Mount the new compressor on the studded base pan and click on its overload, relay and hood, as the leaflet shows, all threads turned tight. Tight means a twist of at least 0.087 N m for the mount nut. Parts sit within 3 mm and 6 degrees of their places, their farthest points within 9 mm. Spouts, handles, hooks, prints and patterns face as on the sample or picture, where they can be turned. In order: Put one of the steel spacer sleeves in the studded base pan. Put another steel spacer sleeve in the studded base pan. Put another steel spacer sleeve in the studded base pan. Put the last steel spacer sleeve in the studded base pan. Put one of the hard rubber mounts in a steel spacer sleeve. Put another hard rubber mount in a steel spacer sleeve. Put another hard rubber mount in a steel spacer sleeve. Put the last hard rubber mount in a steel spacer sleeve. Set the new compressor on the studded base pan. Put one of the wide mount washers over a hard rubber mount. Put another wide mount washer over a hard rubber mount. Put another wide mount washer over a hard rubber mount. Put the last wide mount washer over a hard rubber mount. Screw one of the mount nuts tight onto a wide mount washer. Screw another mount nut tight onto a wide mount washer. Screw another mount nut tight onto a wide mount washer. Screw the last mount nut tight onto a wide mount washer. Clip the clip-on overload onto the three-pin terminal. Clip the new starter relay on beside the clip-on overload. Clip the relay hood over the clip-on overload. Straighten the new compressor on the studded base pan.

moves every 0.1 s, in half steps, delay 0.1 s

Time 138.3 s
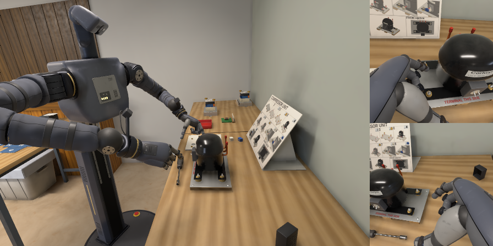C519 R471585401518575564597497477055t515499624i515594625m506543574r490540566l479539559e363524355 L500603491493574433400491500072t515512623i515395624m506456574r490460566l479460559e451563600

R411500367463514507500e387498519
R404498368462516511500e394494527
R399494372462516515500
R395490381463516518500
R398484394465516519500
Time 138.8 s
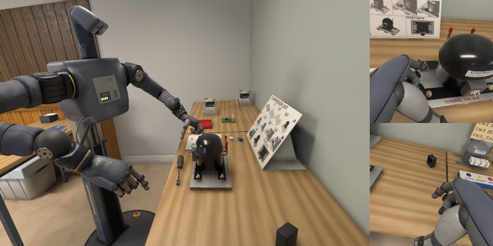C519 R446585365517593533594496465055t515499624i515594625m506543574r490540566l479539559e335522362 L500603491493574433400491500072t515512623i515395624m506456574r490460566l479460559e451563600

R403482407466514519500e435478533
R412478420471514519500e448474530 Le498496499
R423480434476512517500e458478529
R437484450482510514500e466482524
R456484466487506509500
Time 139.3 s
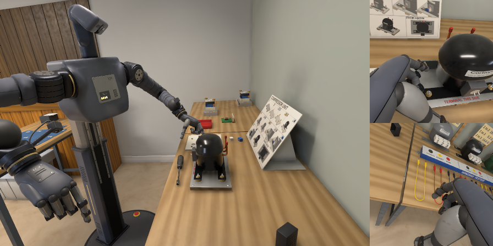C519 R422580342503600505589499454055t515499624i515594625m506543574r490540566l479539559e321516370 L500603492493574433400491500072t515512623i515395624m506456574r490460566l479460559e451563600

R474490481492504507500
R490496493496502503500
hold
hold
hold
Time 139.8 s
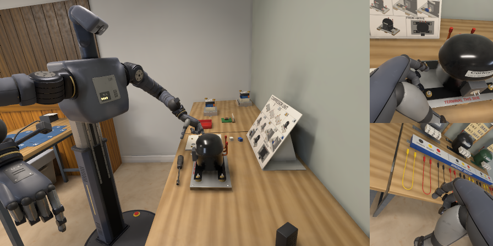C519 R417578338500600500587500452055t515499624i515594625m506543574r490540566l479539559e320515371 L500603491493574433400491500072t515512623i515395624m506456574r490460566l479460559e451563600

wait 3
L499504511504506500500t500488502i500513502
L500508522510514498500t500484500i500517498
L503514535513522495500t500485499i500516497
L503518544516528494500t500490494i500512488
L504520548520530494500t500489487i501512485
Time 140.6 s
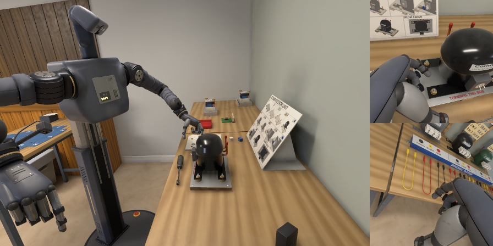C519 R417578338500600500587500452055t515499624i515594625m506543574r490540566l479539559e320515371 L500605497488579439401493511047t515496623i515413622m506456574r490460566l479460559e456550605

L503518546520532494500t500489484i501510487
L503518541519532493500t501489487i501509493
L502516538518530491500t500495494i500502498
L502516534516530490500t500497498i500504500
L502516532517530488500t500498499i500502499
